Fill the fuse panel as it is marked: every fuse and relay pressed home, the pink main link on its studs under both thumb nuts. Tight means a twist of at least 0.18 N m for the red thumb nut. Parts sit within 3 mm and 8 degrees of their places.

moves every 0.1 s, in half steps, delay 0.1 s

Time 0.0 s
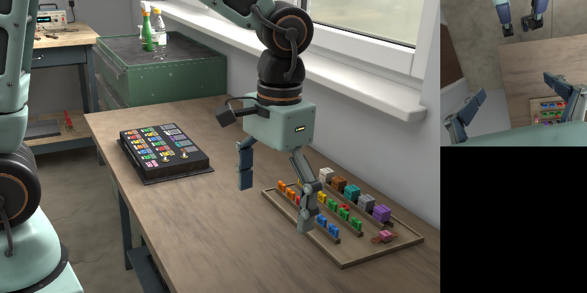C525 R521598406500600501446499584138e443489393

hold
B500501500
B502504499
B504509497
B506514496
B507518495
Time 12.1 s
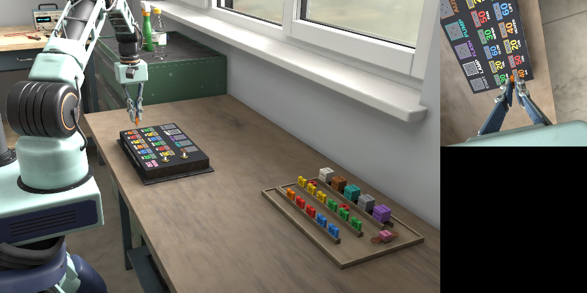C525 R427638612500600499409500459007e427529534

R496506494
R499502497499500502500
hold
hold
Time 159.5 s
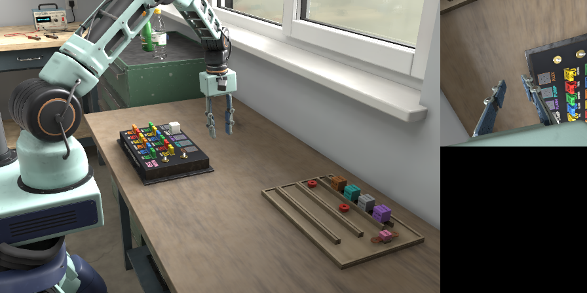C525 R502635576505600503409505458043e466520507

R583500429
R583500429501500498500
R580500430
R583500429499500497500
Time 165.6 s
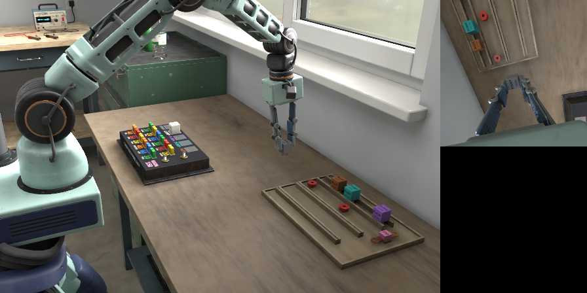C525 R543629544510599503409510459029e481520486

R419500572
R420500575499500502500
R421500573
R419500572499500502500
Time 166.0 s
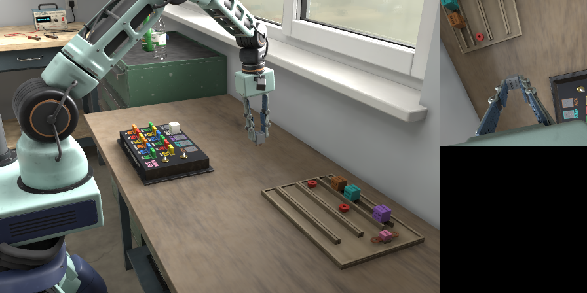C525 R523629562509600502409509459029e472518497

R421498573
R421500573499498502500
R421500573
R418500574499500502500
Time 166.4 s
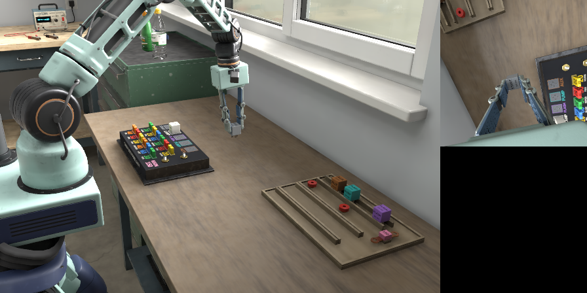C525 R506629578508600501409508458029e466519506

R420500575
R421502573
R421500573500500500500
R419498572
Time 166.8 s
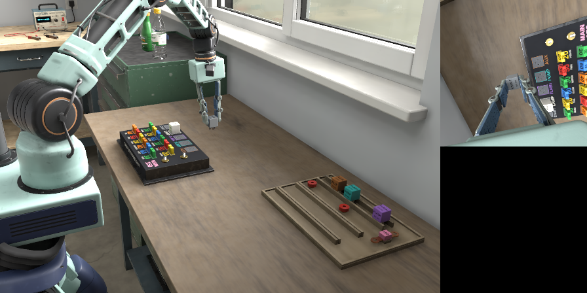C525 R488629594508600499409507459029e459524517

R418500574499500502500
R421500573
R420500575
R421502573
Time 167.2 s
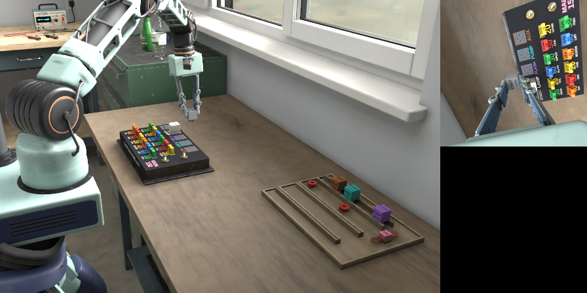C525 R473628608507600498409505459029e453529526

R423510569500500500500
R432518562
R452528545499500502500
R471536527
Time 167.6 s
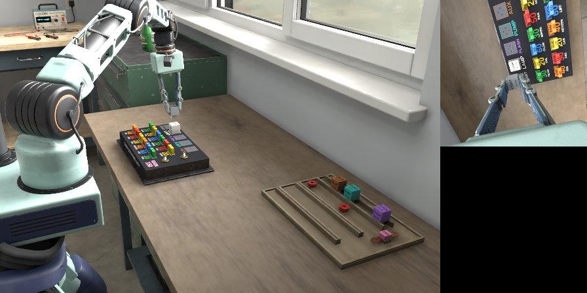C525 R457631622506600497409505459029e443542537

R488534512
R497526503
R500514500
R500508500
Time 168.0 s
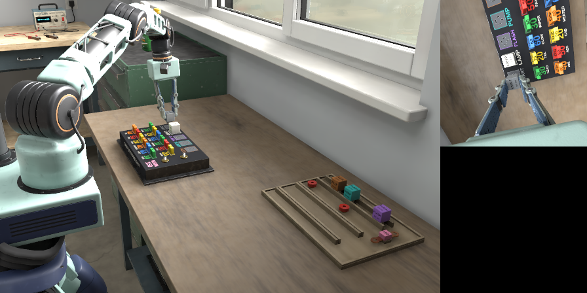C525 R455638624506600498409504459029e441549540

hold
hold
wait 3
R500506500
R500512500497500501500
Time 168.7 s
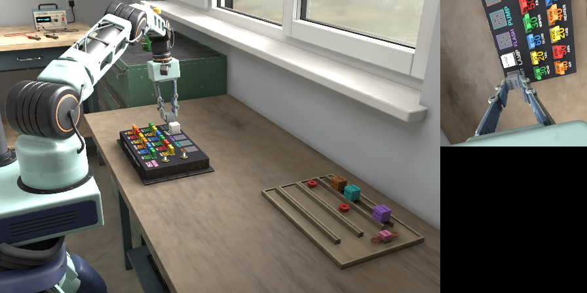C525 R454638624506600498409504459029e441549540

R500514500
R500512500
R500510500
R500512500
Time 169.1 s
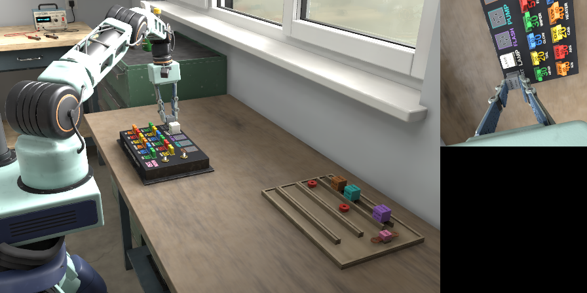C525 R454641624505600497409503459029e441552541

hold
hold
R500524500
R500538500
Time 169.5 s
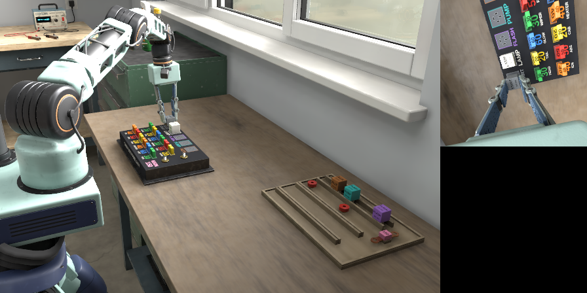C525 R454642624505600497409503459029e441553542

R500542500
R500548500
R500538500
R500532500
